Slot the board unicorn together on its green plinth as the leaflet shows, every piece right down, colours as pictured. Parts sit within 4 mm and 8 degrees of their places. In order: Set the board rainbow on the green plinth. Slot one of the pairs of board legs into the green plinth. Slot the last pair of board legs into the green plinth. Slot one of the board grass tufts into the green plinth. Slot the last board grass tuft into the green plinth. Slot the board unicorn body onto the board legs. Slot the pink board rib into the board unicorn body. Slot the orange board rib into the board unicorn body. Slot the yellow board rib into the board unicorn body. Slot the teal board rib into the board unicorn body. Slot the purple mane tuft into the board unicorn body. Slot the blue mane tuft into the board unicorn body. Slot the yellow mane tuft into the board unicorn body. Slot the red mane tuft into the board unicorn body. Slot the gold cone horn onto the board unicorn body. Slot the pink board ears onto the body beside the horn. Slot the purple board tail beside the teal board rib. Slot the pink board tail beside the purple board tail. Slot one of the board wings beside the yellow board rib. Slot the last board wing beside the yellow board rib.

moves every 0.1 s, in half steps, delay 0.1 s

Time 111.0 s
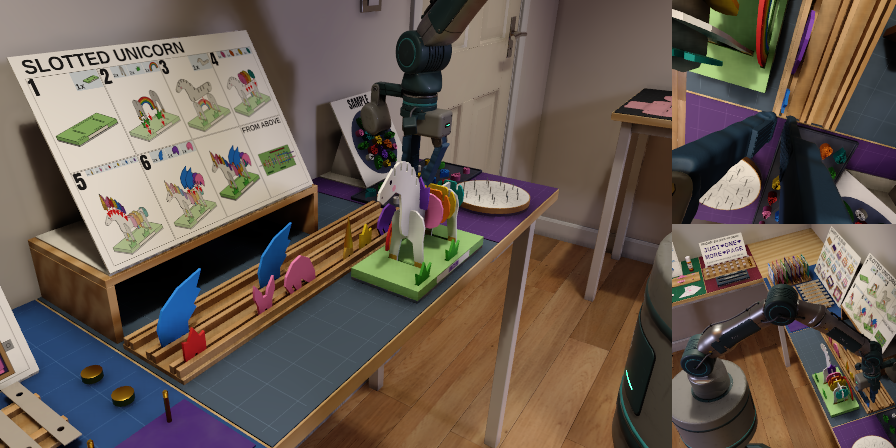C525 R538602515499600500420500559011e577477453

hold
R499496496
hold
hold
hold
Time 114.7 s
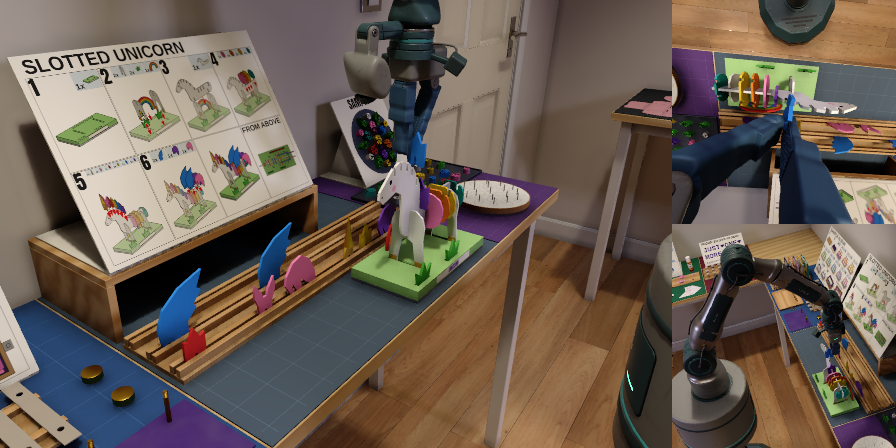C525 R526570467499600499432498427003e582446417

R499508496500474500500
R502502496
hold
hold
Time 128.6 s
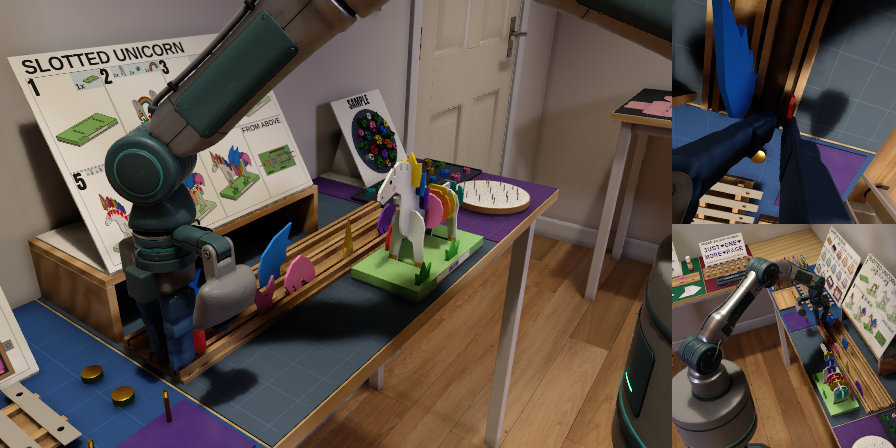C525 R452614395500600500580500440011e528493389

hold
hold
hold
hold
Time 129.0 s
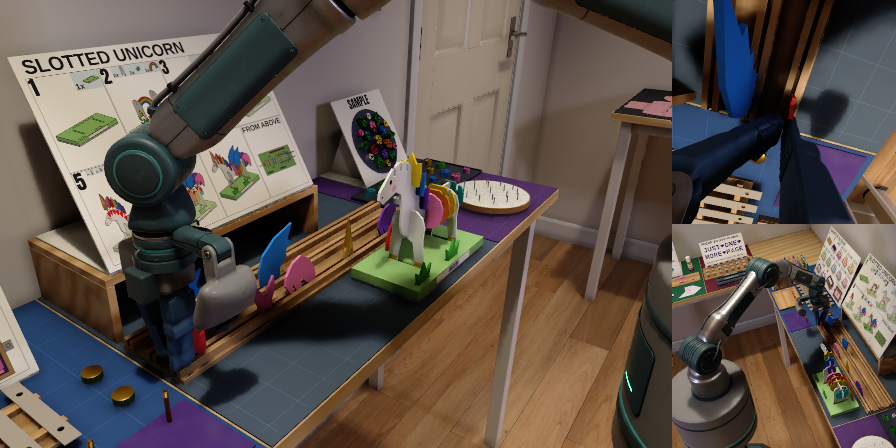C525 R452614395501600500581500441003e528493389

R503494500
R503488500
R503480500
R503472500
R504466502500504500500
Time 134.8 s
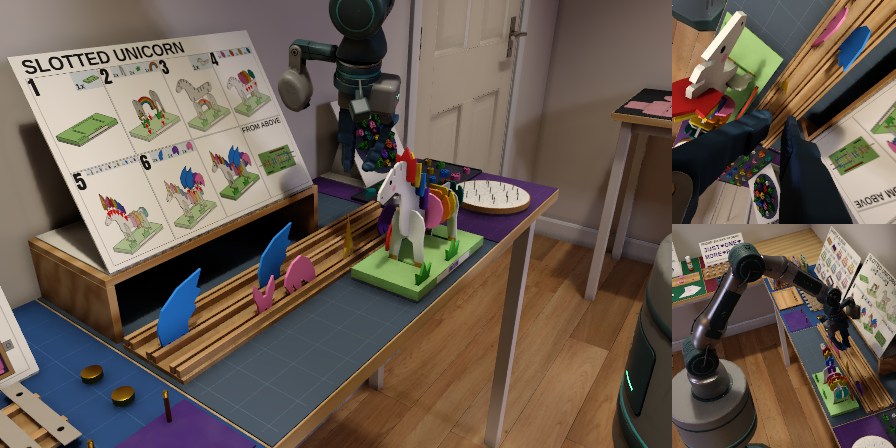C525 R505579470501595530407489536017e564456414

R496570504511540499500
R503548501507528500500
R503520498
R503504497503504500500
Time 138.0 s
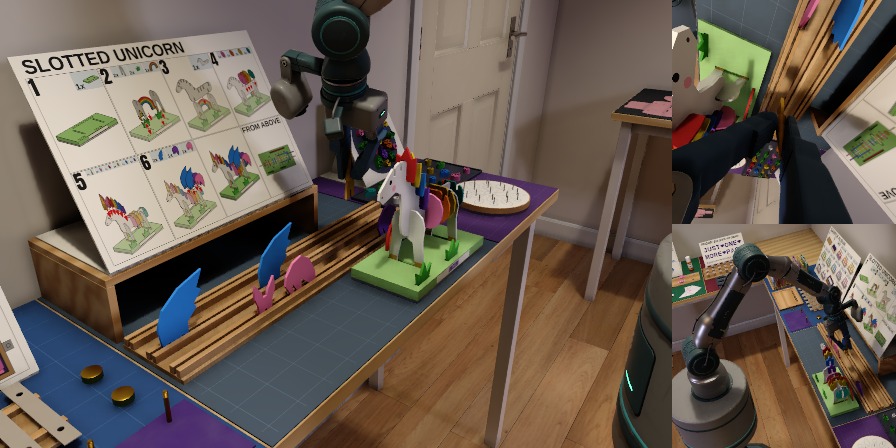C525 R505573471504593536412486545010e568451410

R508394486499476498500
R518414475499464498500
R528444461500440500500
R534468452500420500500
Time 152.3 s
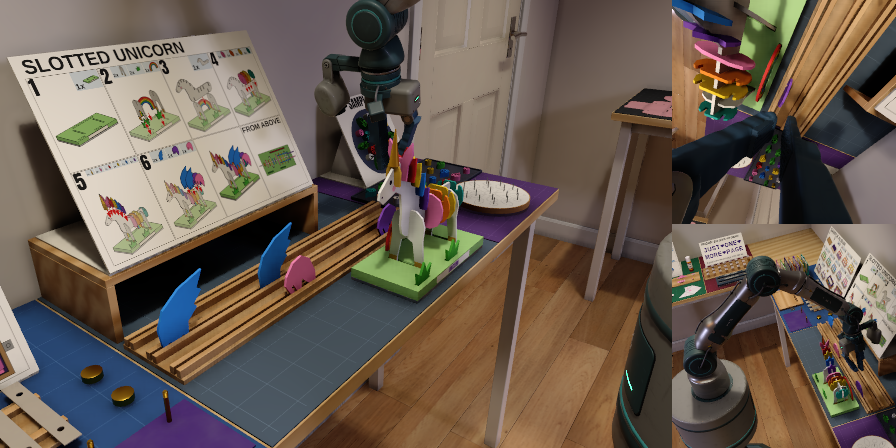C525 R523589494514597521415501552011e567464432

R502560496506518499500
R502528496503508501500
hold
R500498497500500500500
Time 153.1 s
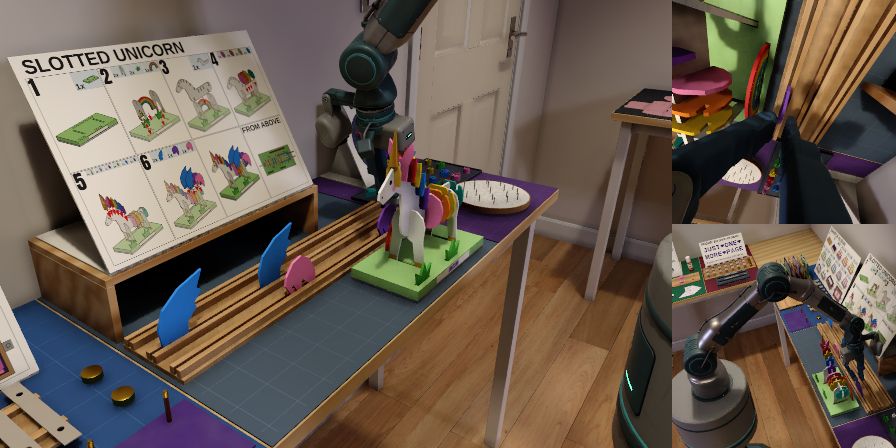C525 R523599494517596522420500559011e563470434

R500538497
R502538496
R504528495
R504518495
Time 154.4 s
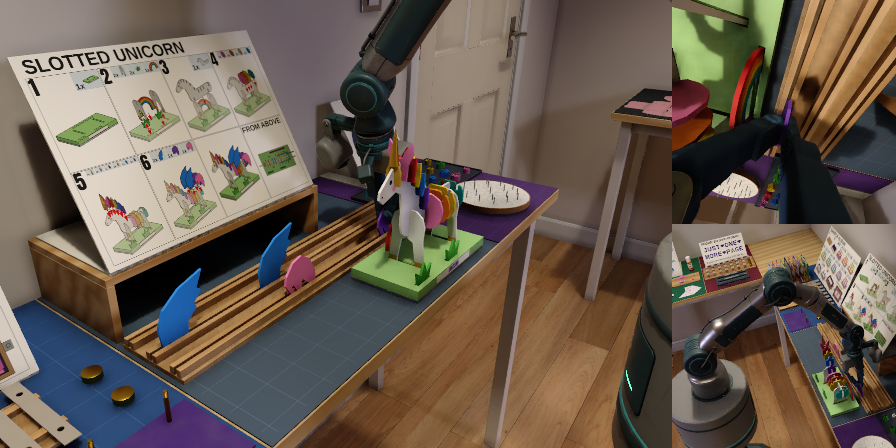C525 R523607494517596522420500559003e560474436

R502466496
R502454496497500502500
R506442498494500505500
R523426500487500510500
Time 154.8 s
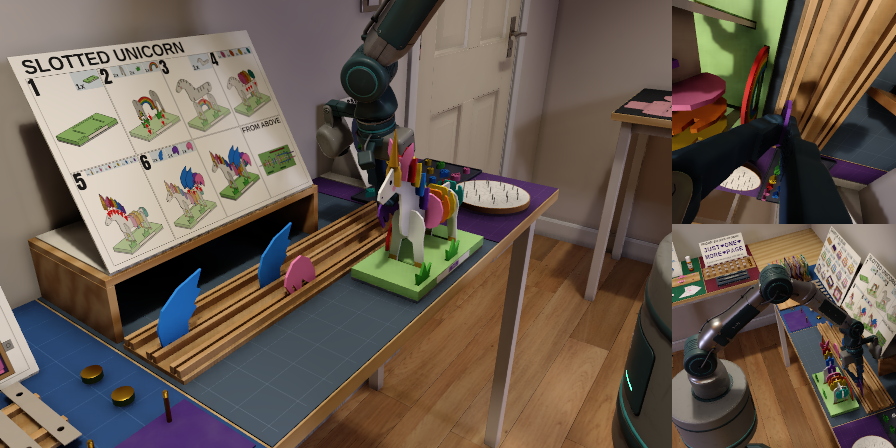C525 R523599494515597521420500559003e564468434

R542414503481500514500
R572418506472500523500
R596436508466500525500
R600454510466500525500
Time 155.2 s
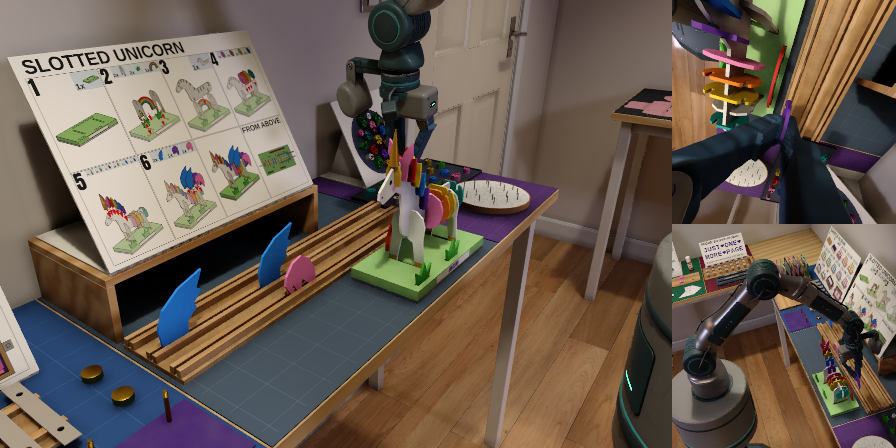C525 R534584495503600506419499559003e581457435

R587472510471500521500
R558496504474500519500
R530516497478500517500
R509516496486500511500
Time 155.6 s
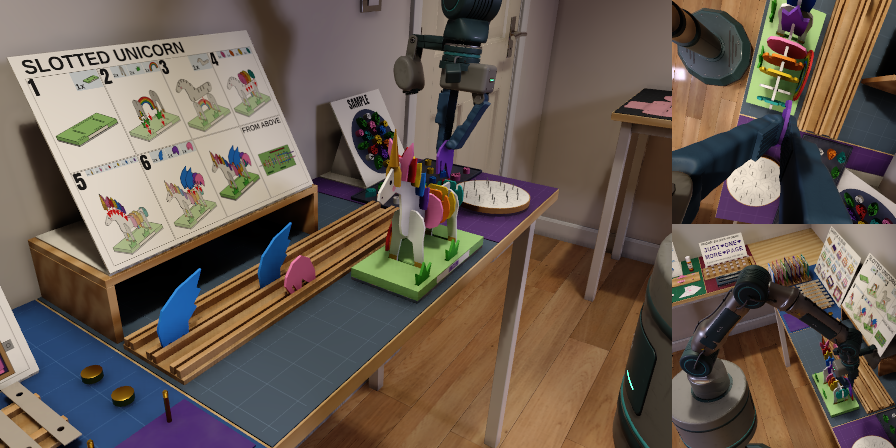C525 R550580496487598485420498559003e592457442

R503504498
hold
hold
hold
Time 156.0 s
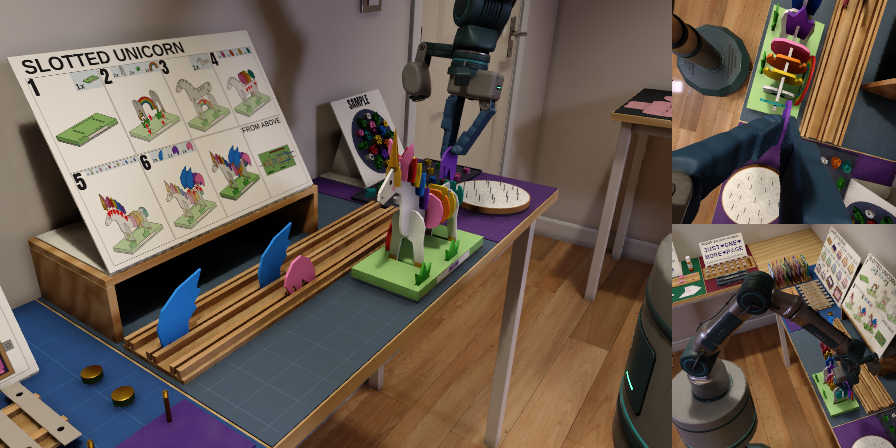C525 R550582496484597481420498559003e592458443

hold
R502498496498500501500
R501502494
R501516494498500501500
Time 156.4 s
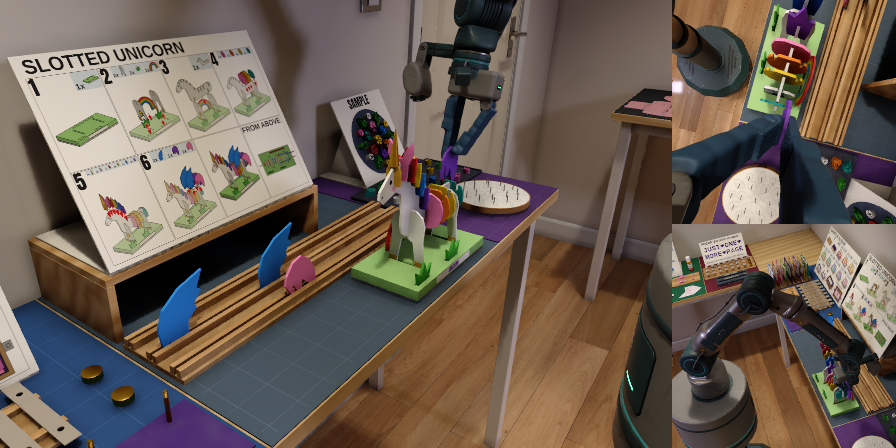C525 R550582496483597480420498559003e593458443

R500528497
R502534499
R502530499500500500500
R502524496
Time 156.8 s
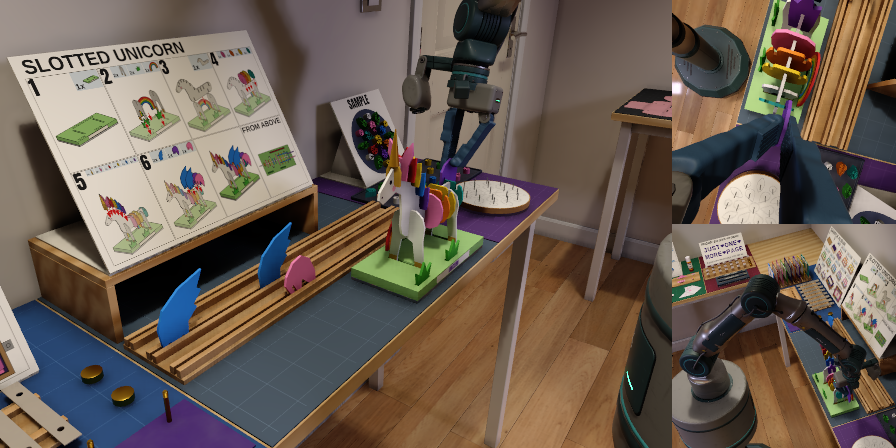C525 R550589496483596479420499559003e591462447

R502516496
R500508497499502498500
hold
R502498499500500500500
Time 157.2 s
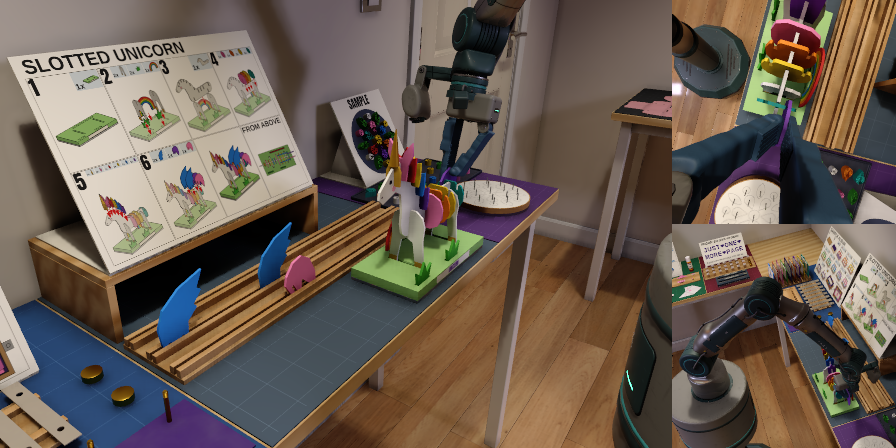C525 R550591496484596478420500560003e590463448

hold
hold
hold
R500496497500500500507
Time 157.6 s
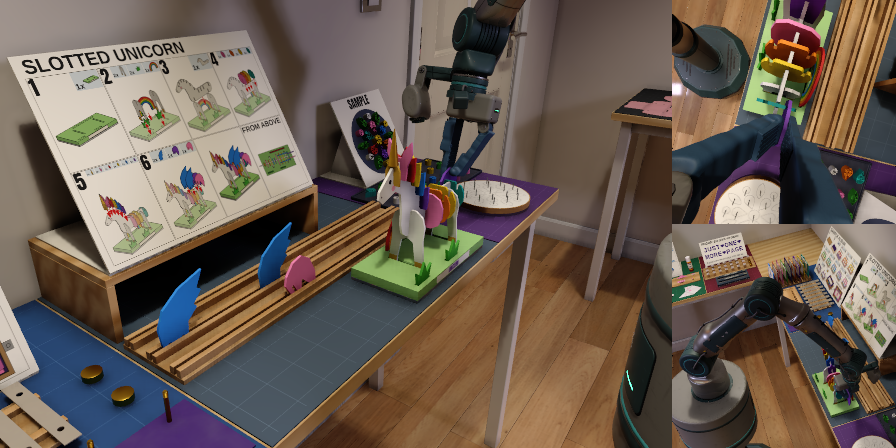C525 R550591496483596479420499560003e591463448

hold
R500498497500500500510
R500498497500500500505
hold
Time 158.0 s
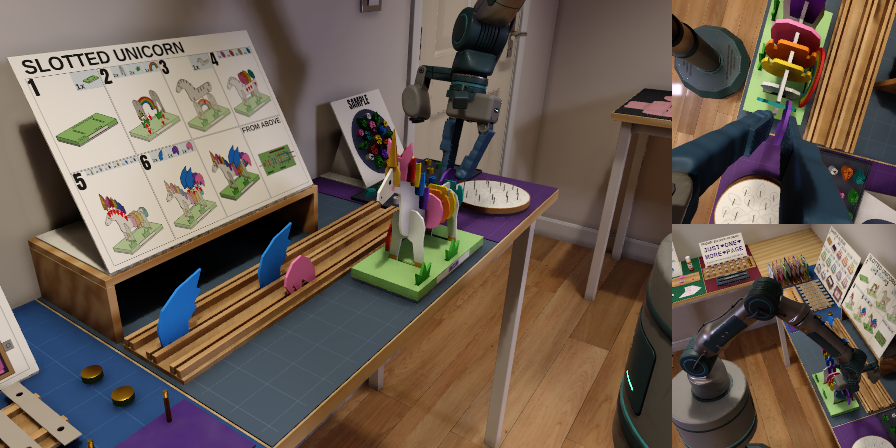C525 R550592496483596478420500560016e591463448

hold
hold
hold
R500492497
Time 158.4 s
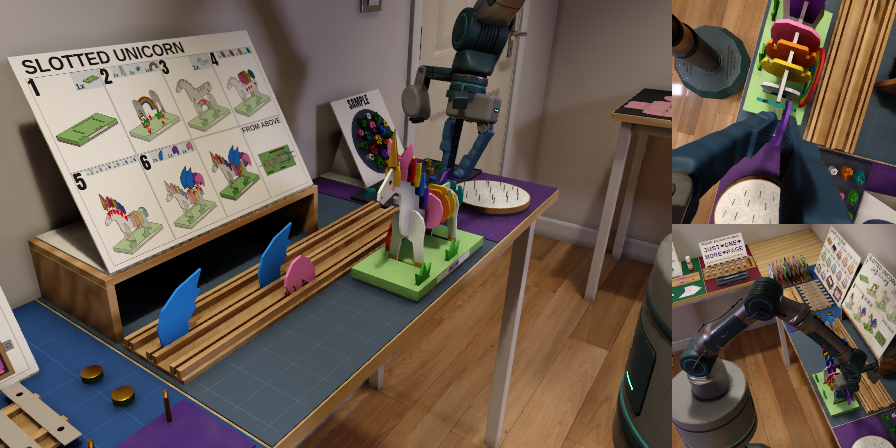C525 R550591496483596478420500560011e591463448

R499482498
R499468498
R500454500
R498450497503500498500
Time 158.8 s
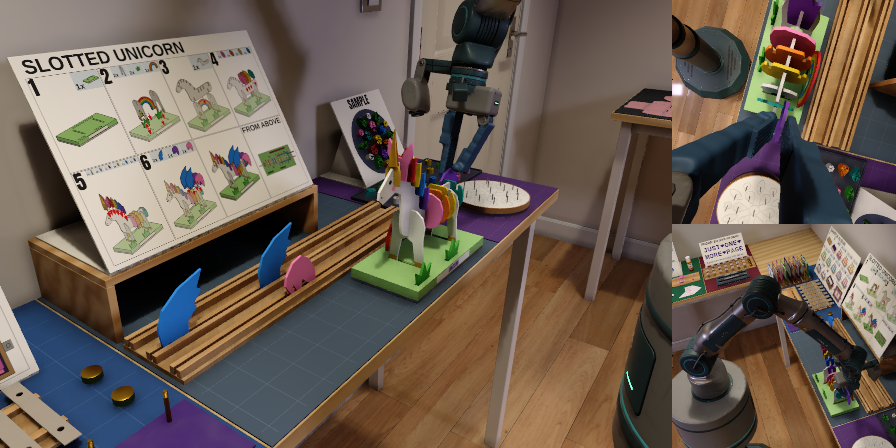C525 R550586496483596478420500560011e592461446

R488464494510500493500
R470480487513500490500
R437494477511500492500
R413498465508500494500
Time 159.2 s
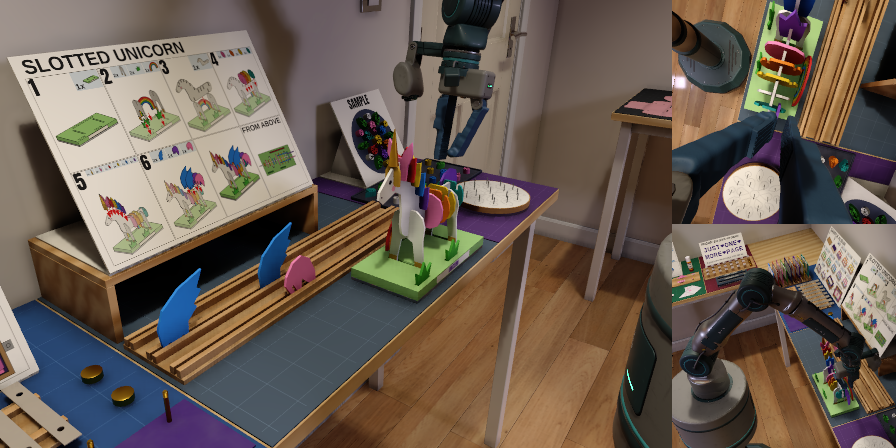C525 R543581494489598486420500560011e588457440

R397500453508498494500
R394498440508500494500
R399496426509500496500
R409496416509500496500
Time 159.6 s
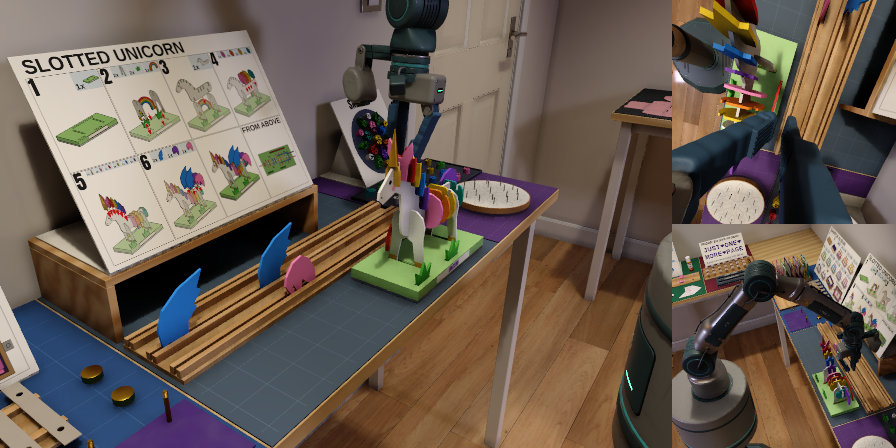C525 R521582482494599491420500560011e576458432

R415496411509500496500
R416498408506500495500
R416498405506500495500
R419502406508500494500
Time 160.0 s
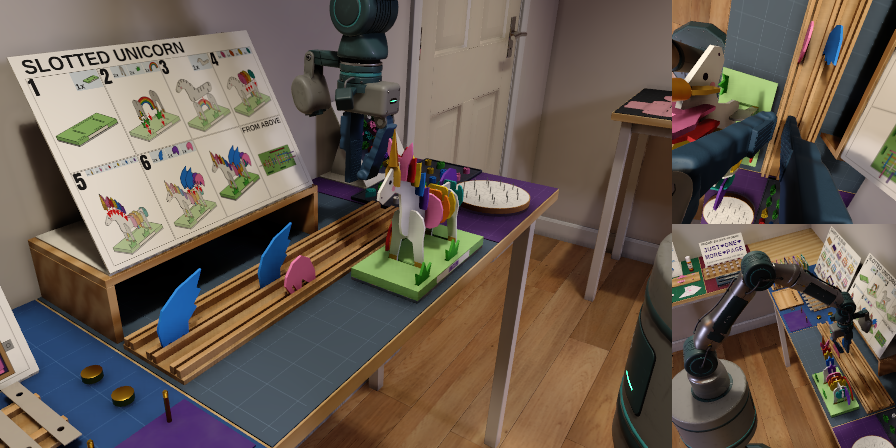C525 R503582463498600498420500560011e565458421

R421512409508500494500
R432532421508500494500
R451554442510498493500
R471566465511498494500
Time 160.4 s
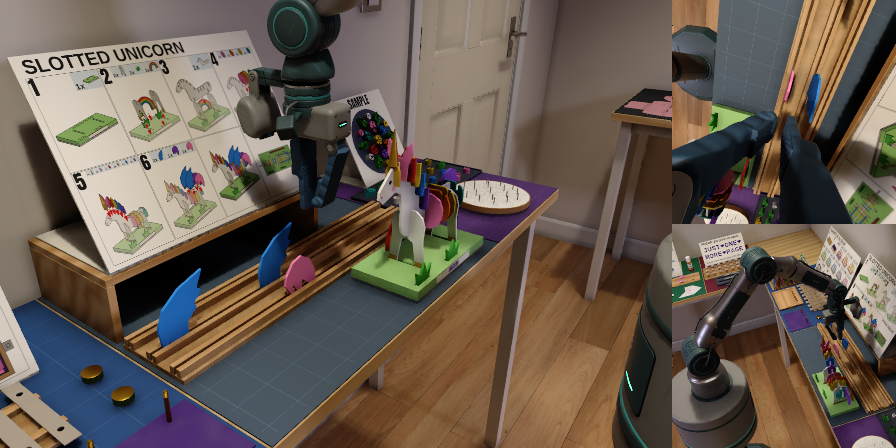C525 R489588447504600505420501560011e553464413

R488560484508500497500
R498542494504500499500
R502518499
R502502499500500500500
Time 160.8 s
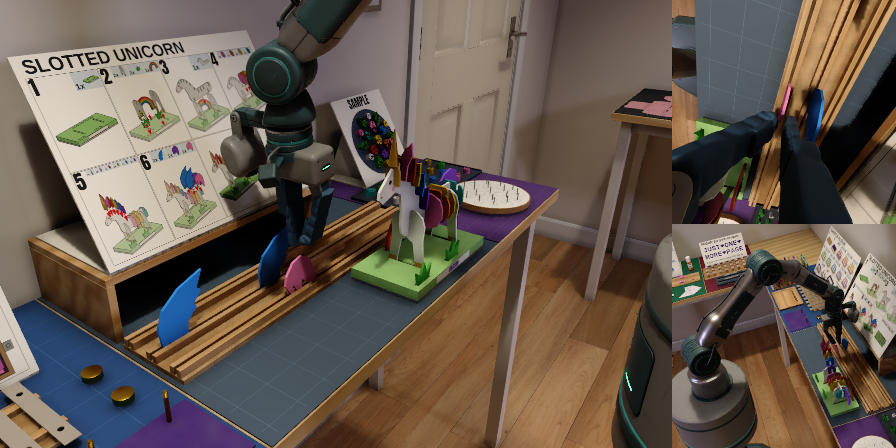C525 R487598445506599509420500559011e548470412

hold
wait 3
R503498500
R504498502
hold
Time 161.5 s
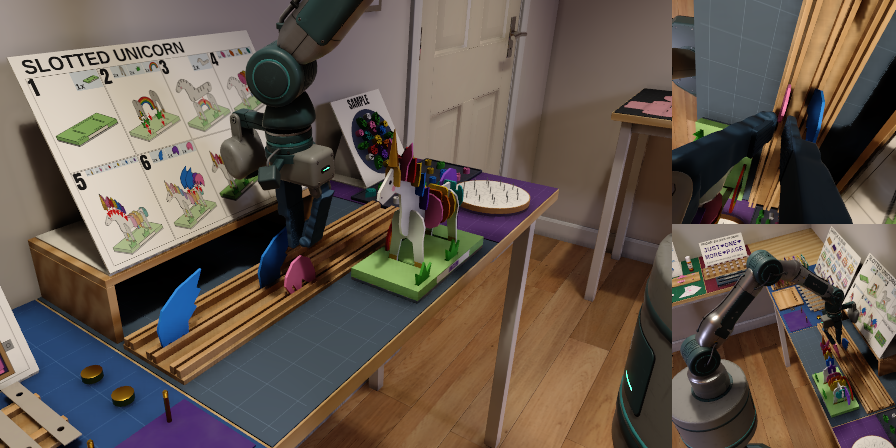C525 R487598445507599509420500560011e548470412

hold
hold
R502512499
R500528497
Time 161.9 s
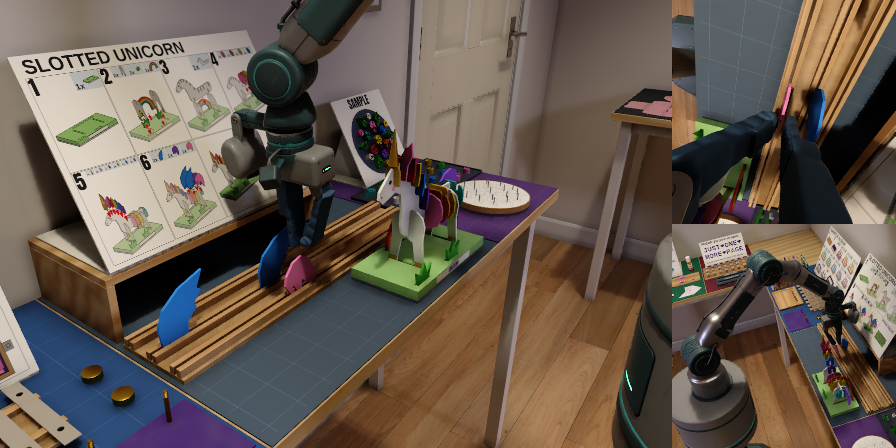C525 R487599445507599509420500560011e548470412

R500538497500498500500
R503538498
R503530498
R505522496
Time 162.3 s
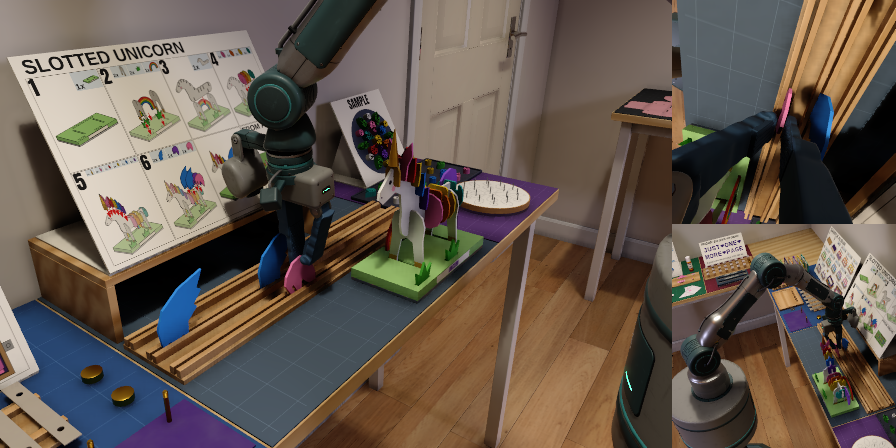C525 R487607445507599509419500559011e545475413

R503510498
R504502499500500500489
R503496500
hold
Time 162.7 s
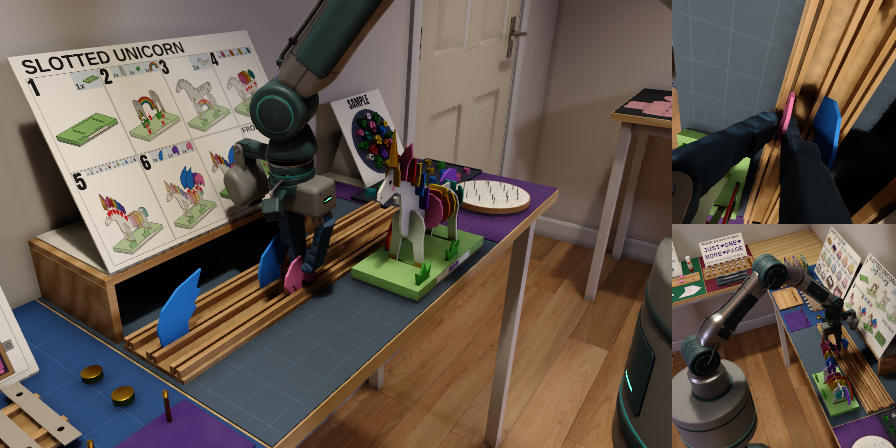C525 R487609445507599509419500559003e544476413

hold
hold
R502490499
R502482499
R502472499
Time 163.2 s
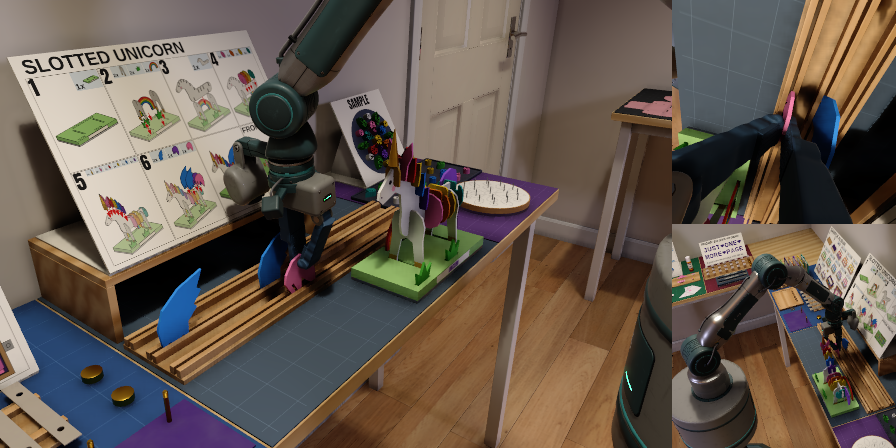C525 R487607445507599509419500559003e545475413

R502464499
R502454499
R504442502
R513420511
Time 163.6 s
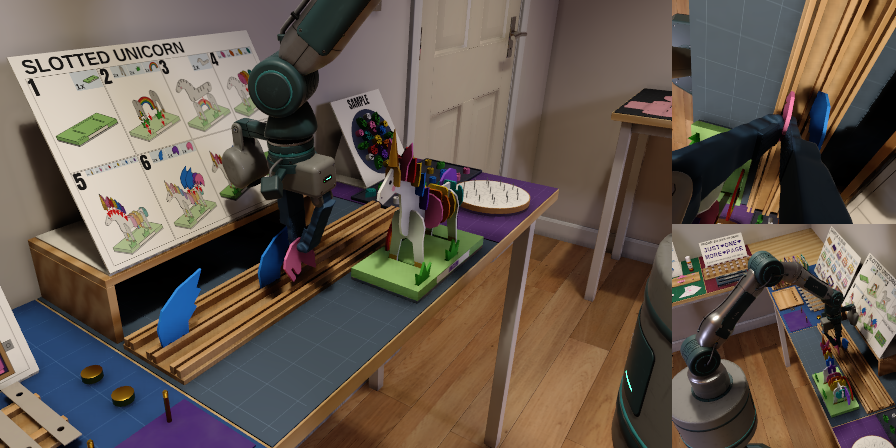C525 R487598445506599509419500559003e548470412

R526404525498500501500
R550412548492500506500
R569434571484502512500
R583460586481502514500
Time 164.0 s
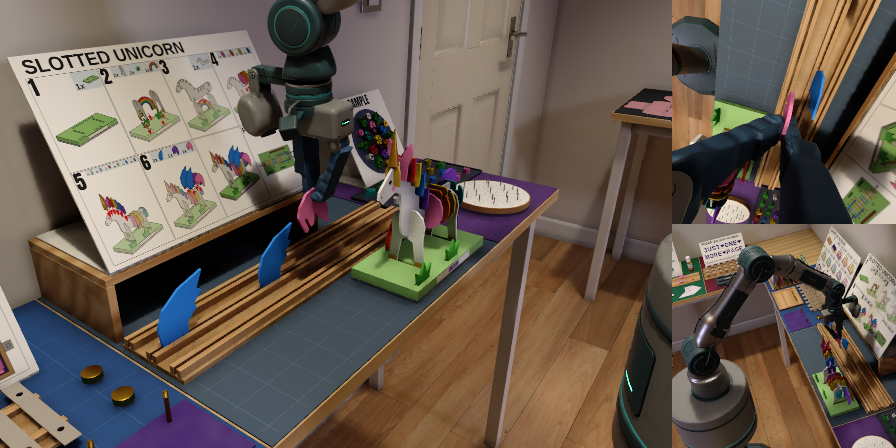C525 R496581454502600503419500559003e561458415

R587476590482500513500
R590482590482500513500
R590482590482500513500
R593480585484502512500
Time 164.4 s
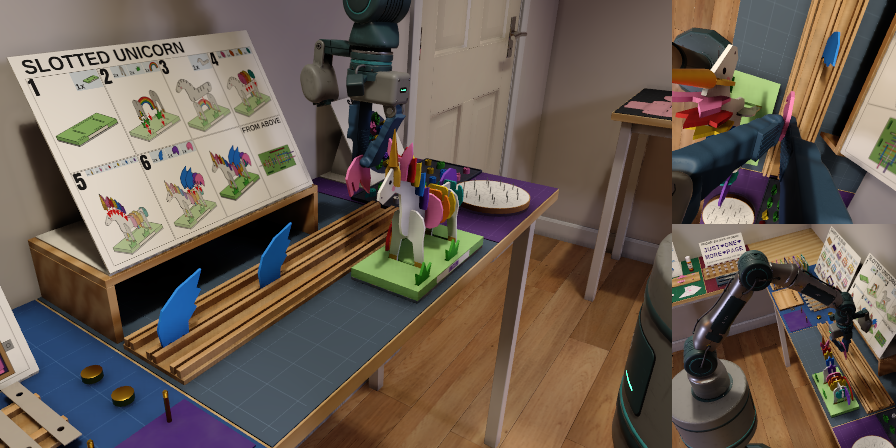C525 R515577474491599489419499559003e575455427

R596480578484502512500
R603474567482500513500
R611474554482500513500
R616476538482500513500
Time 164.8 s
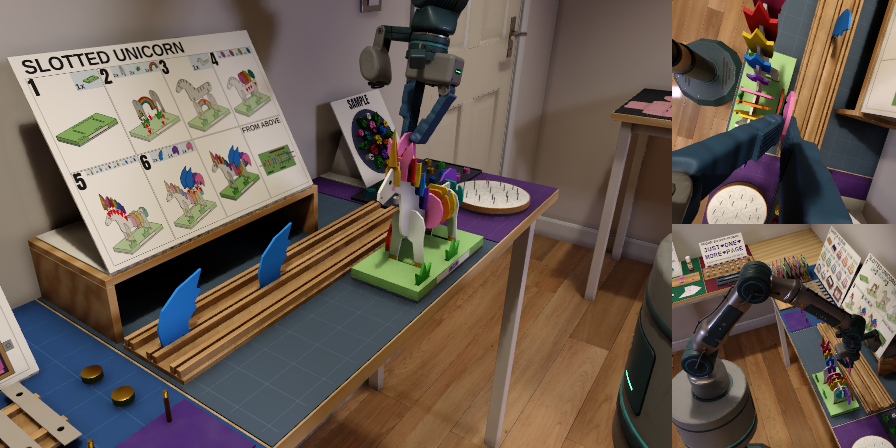C525 R536572489481595476420499560003e589455437

R612488526482500513500
R590520517487500510500
R563550510491500504500
R532560503
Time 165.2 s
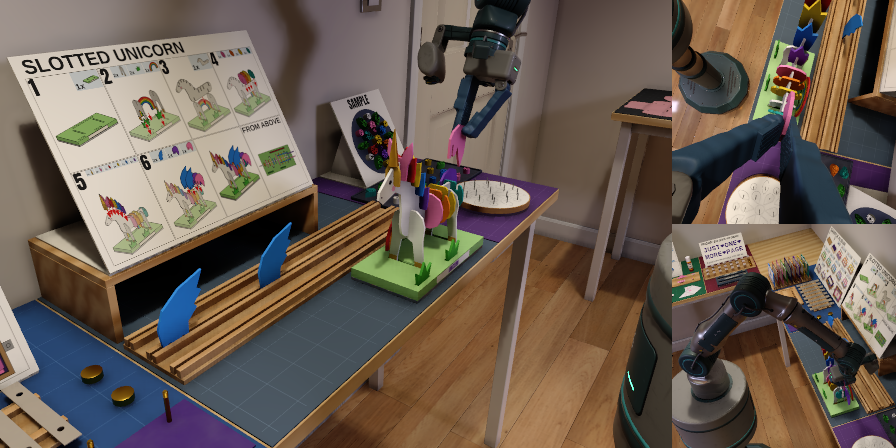C525 R556576494473590467420499560003e599458445

R512552499
R503528498
hold
hold
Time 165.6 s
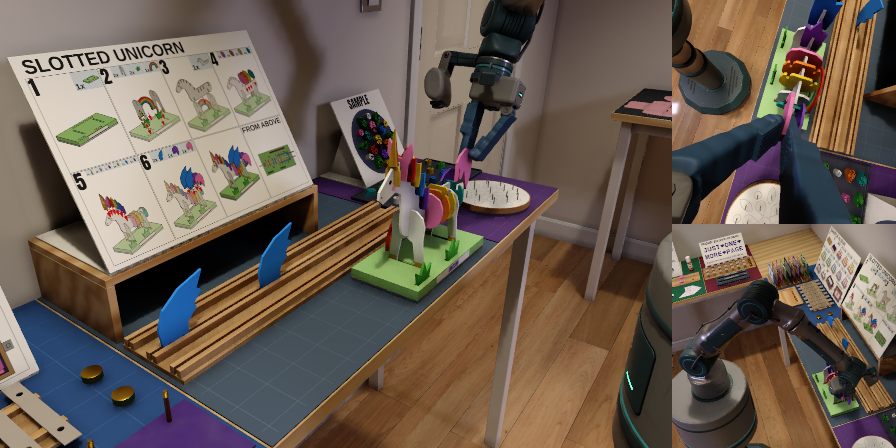C525 R557583494474590466420499560003e598461449

R502498496
hold
R502500496498504501500
R503504498495506504500
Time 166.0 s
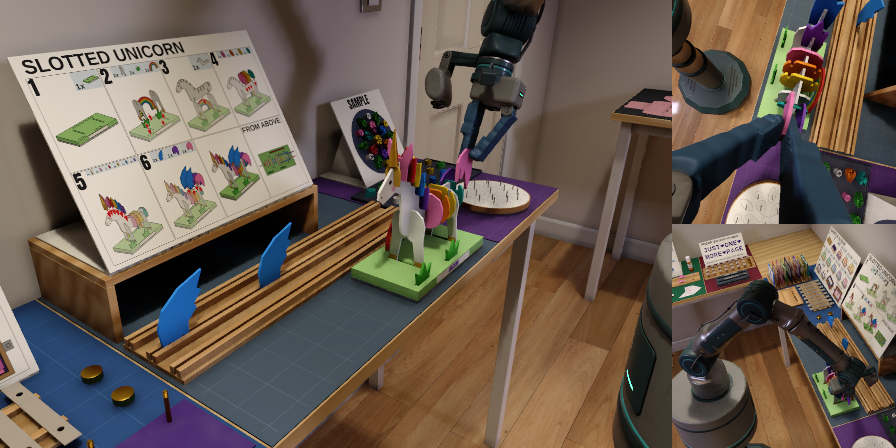C525 R557583494473590466421499561003e598461449

R503516498
R500528497
R499532496
R499530496503498500500
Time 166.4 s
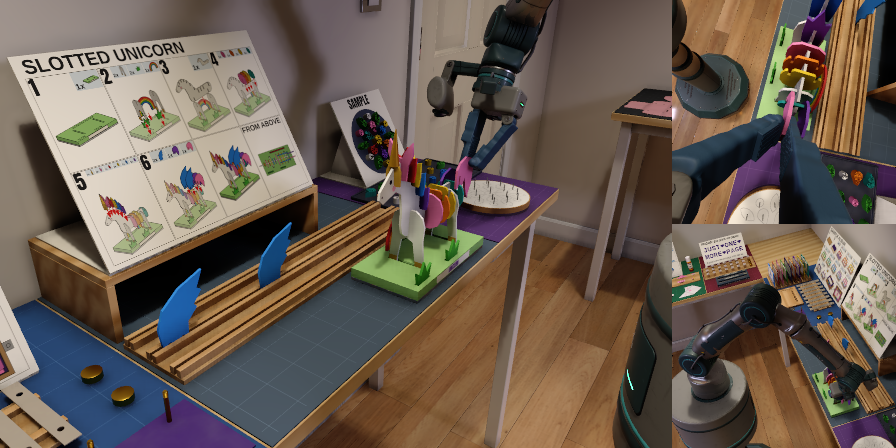C525 R557589494472589465422500562003e598464452

R500524497504498499500
R502516499505496496500
R500506497
hold
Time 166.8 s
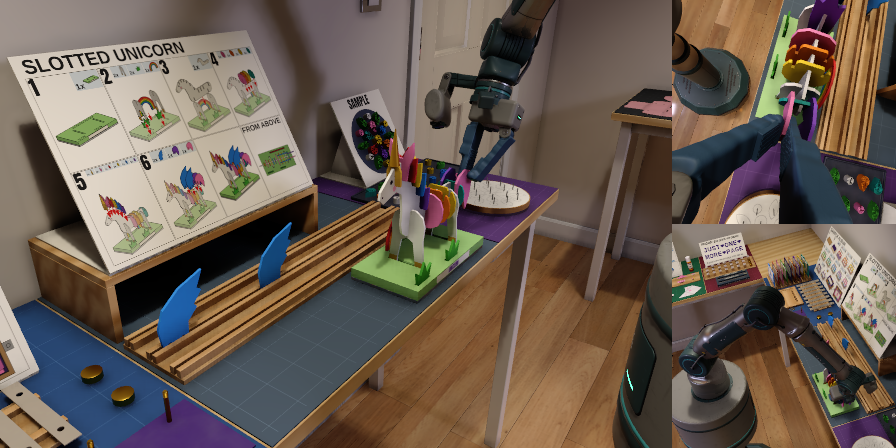C525 R557593494474590466420499561003e597466453

R502498499
hold
hold
hold
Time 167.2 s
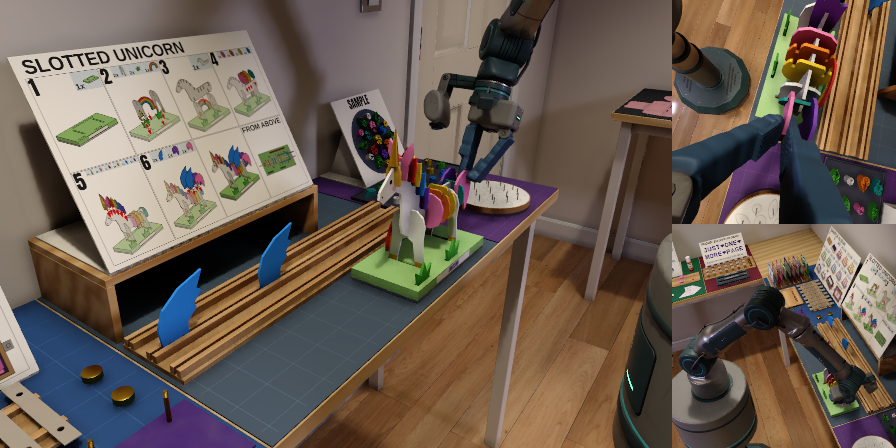C525 R557593494474590466420499561003e597466453

R500496497500500500507
hold
R500498497500500500510
R500498497500500500505
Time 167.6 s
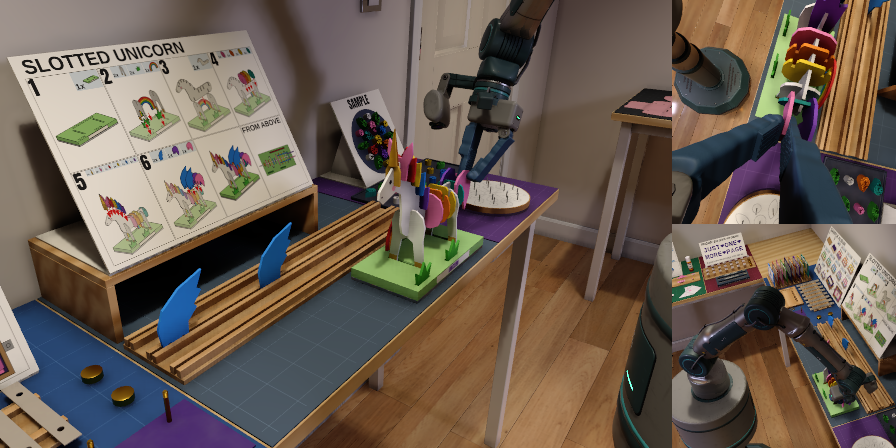C525 R557593494474590466420499561015e597466453

hold
hold
hold
R500488497
R499474498
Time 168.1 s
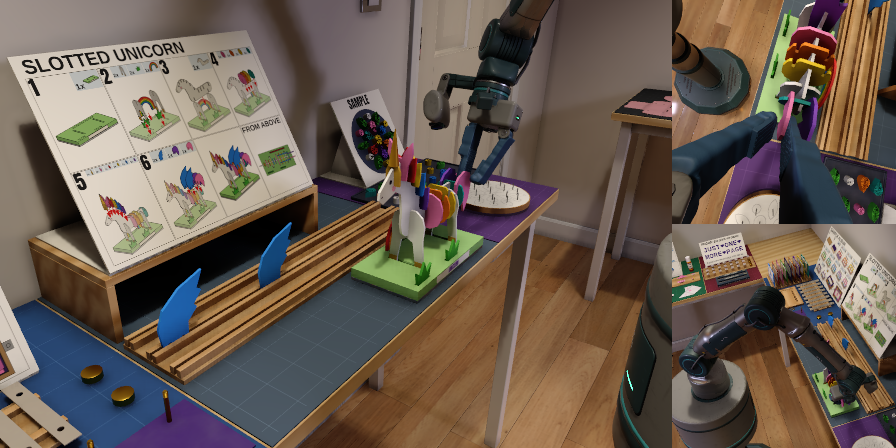C525 R557593494474590466420500561011e597466453

R499454498
R499440498
R502452499503484500500
R503476498506462498500
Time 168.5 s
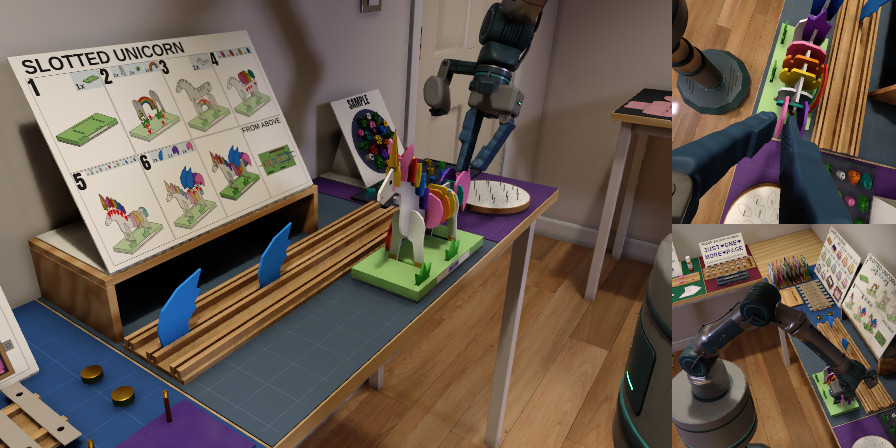C525 R557583494474591466420499560011e598461449

R505492497508440497500
R504494495509424495500
R494494490509430496500
R477494483508446498500
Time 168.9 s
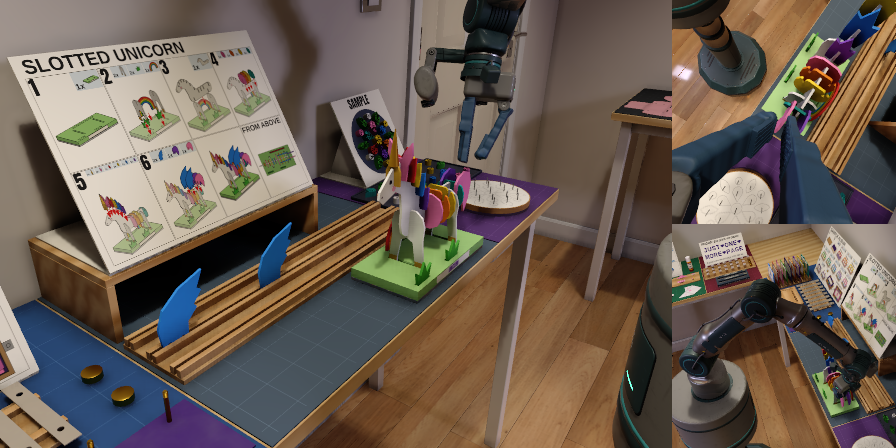C525 R558582494492593464402499518011e592463448

R454496468508448501500
R428498455510438504500
R407500444510430505500
R399500442509426504500
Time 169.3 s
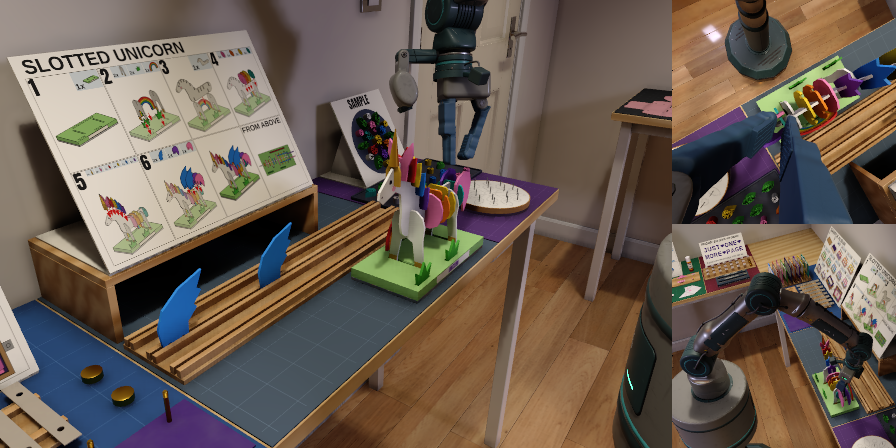C525 R546582487506595470403498475011e581462441

R398500440511424504500
R396500440511424505500
R395500441510424507500
R395502440506424508500
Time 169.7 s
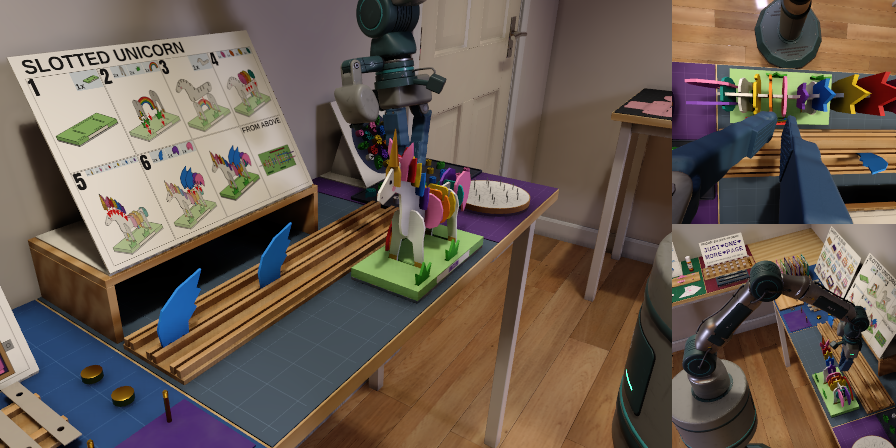C525 R523582475516597484432499426011e567463431

R394502439503422510500
R393500440503422512500
R394500439501424513500
R395500441501424514500
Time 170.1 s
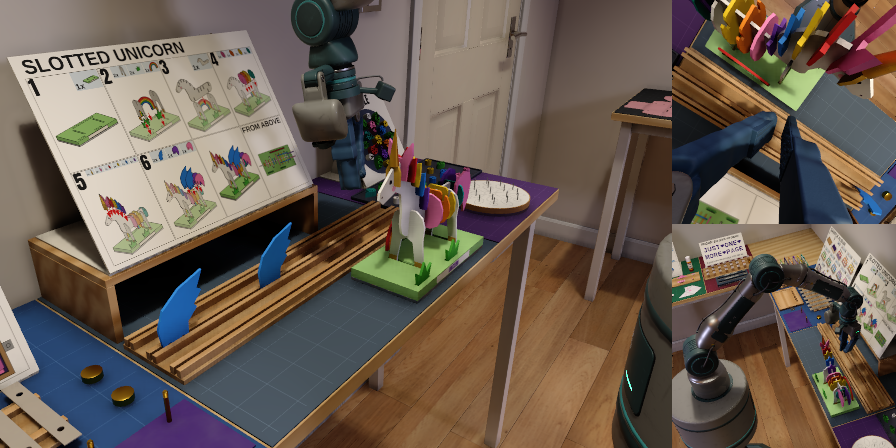C525 R501583462515599496484498401011e556466421

R405508447501426514500
R420514456501428512500
R447522470498424512500
R472528484494416513500
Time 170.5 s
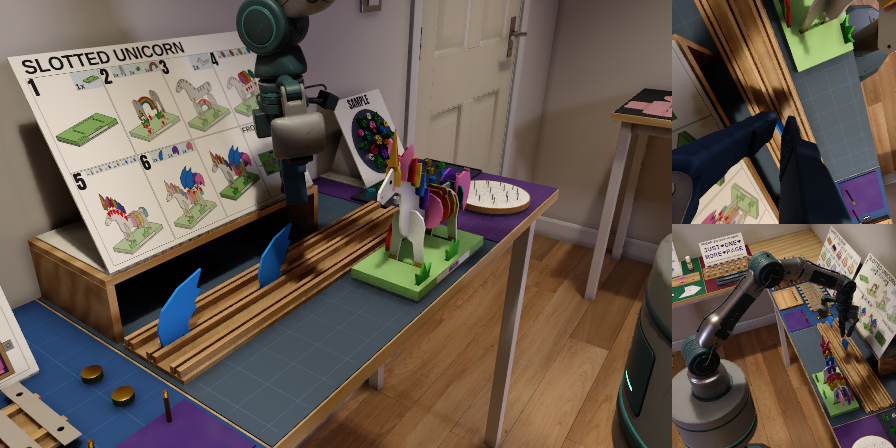C525 R481586452508600503539500408011e549470415

R489526495493422510500
R498522499494440508500
R500512500497464506500
R503504500
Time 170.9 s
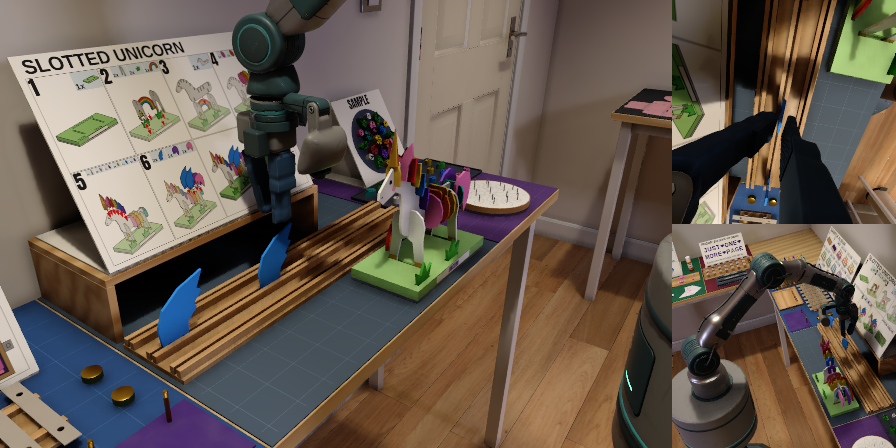C525 R479591450501600500579500438011e549472416

hold
hold
R500514497500500500500
R502532496
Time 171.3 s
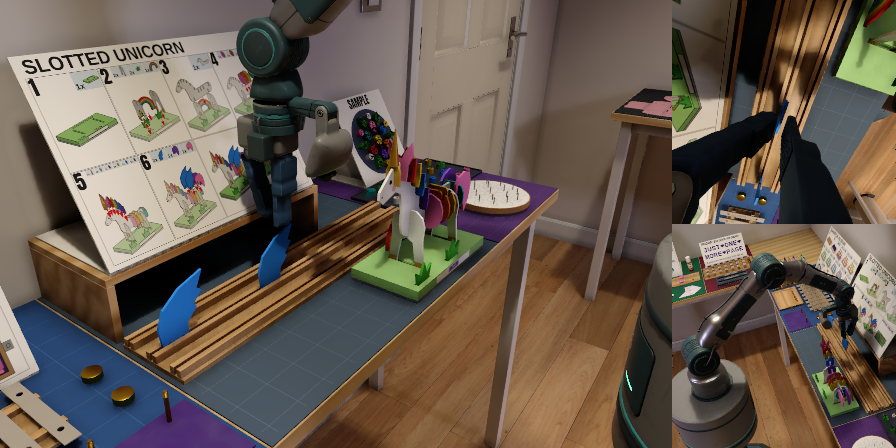C525 R479592450500600500580500441011e548472416

R500542497
R502540499
R502534499
R500524500
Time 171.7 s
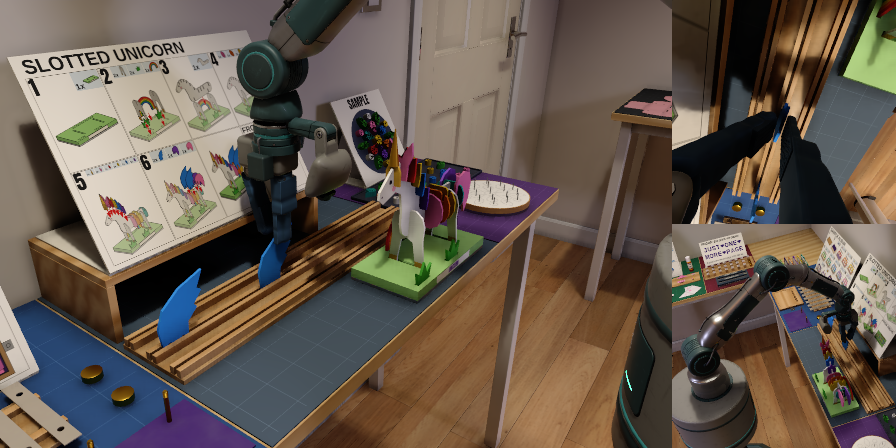C525 R478601450500600500581500441011e545477418

R500512500
R500500500500498500489
R503496500
hold
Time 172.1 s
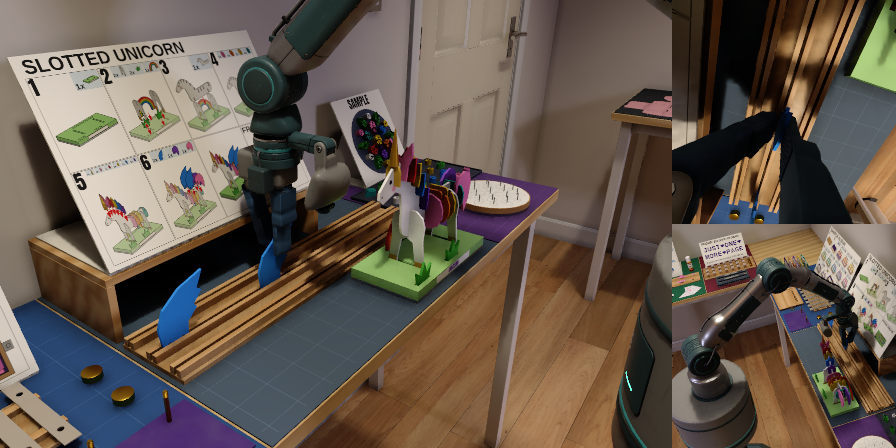C525 R478603450500600500581500441011e545478418

hold
hold
hold
R502496499
R502490499
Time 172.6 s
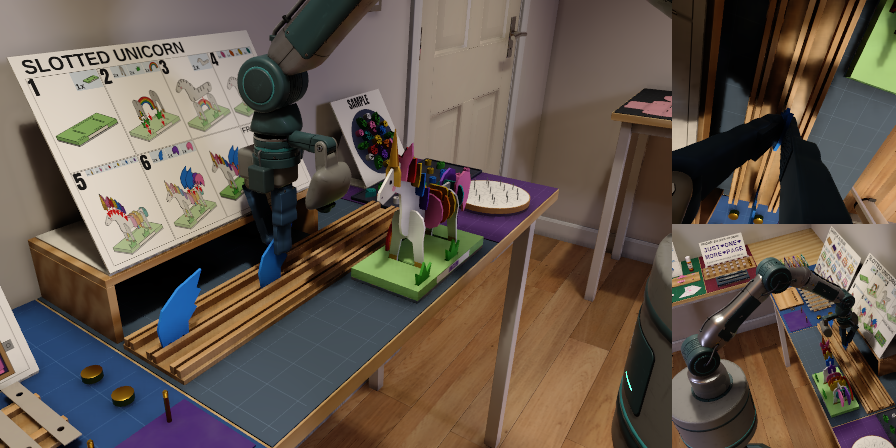C525 R478604450500600500581500441004e545478418

R502482499
R502472499
R502464499
R506454501
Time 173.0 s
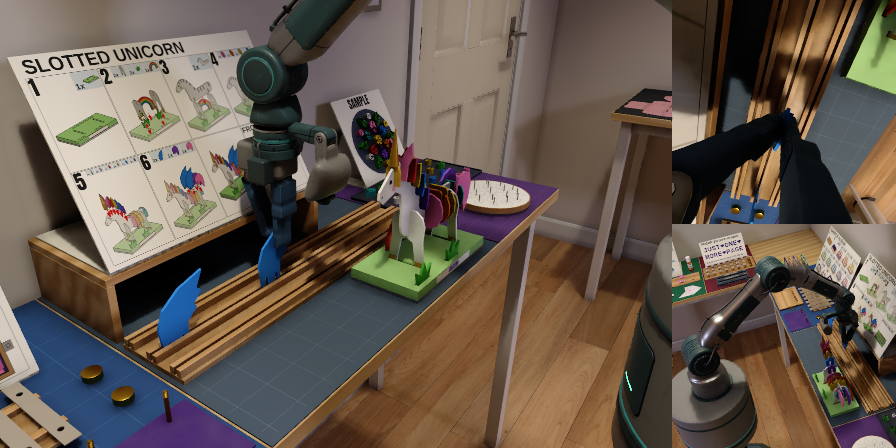C525 R478599450500600500581500441004e546475417

R511446505
R528434522
R548428539
R574438560499500498500
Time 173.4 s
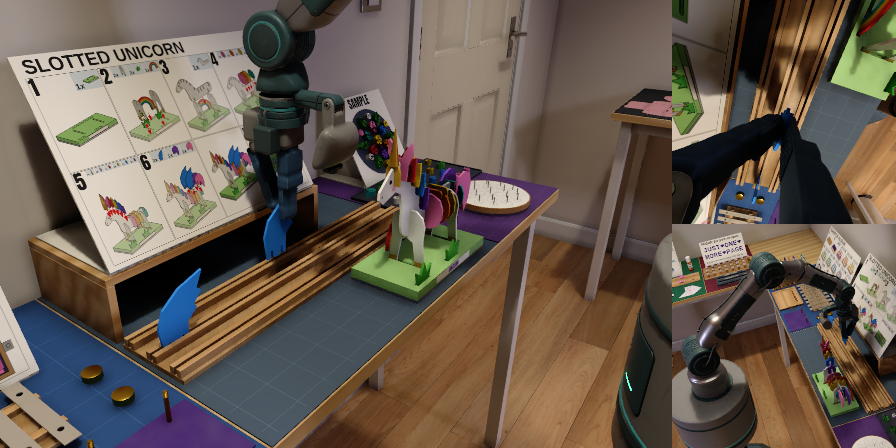C525 R484586455500600500581500441004e553467417

R590454573
R598464580
R598464577
R604462568
